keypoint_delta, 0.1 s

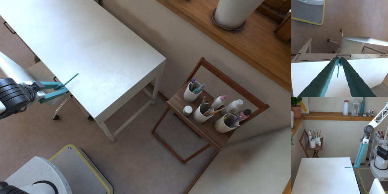R -431 817 418, -8 85 52, -70 -42 58, 6. Camera 873, 4 91 42, 100 -5 0

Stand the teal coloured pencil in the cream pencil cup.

R506498499496498503504503496
